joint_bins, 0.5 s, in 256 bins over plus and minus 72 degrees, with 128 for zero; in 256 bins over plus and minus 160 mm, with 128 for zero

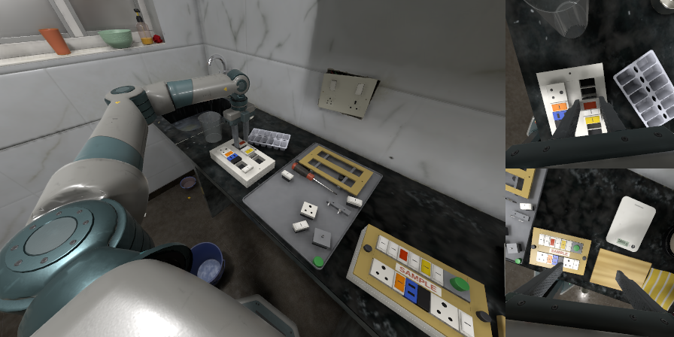R joints 106 70 -79 123 -70 109 -123, 440 -382 1090, 0 0 -100, 0 -100 0, 128. L joints 88 59 -86 91 -91 92 -71, 627 439 919, 0 0 -100, 97 -23 0, 45. Torso joints 658. Base. Camera 123 45 1385, 59 39 -71, 55 -84 0

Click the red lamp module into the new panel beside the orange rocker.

128 128 128 128 128 128 128 255 123 128 126 127 126 122 128 71 129 128 128 128
